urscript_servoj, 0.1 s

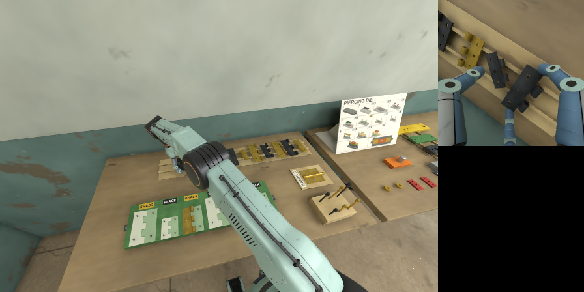R joints -29 65 38 -20 80 -55, 594 263 891, 0 -31 -95, 1 95 -31, 106, tips 0 -59 148, 55 27 147, -56 28 147. Torso joints 285. Base. Head -12 46. Camera 51 194 1538, 68 -14 -72, -20 -98 0
servoj([-0.5096, 1.1417, 0.6692, -0.3425, 1.3941, -0.9637])
rq_move(65)
set_thumb([0.000, -0.059, 0.148])
set_index([0.055, 0.027, 0.147])
set_middle([-0.056, 0.028, 0.147])
set_torso([0.285])
set_base([0.000, 0.000, 0.0000])
set_head([-0.2015, 0.8003])

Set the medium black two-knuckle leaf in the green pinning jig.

servoj([-0.5116, 1.1099, 0.6722, -0.3401, 1.4213, -0.9719])
rq_move(92)
set_index([0.042, 0.024, 0.148])
set_middle([-0.043, 0.025, 0.148])
set_base([0.000, 0.000, -0.0001])
set_head([-0.2002, 0.7990])
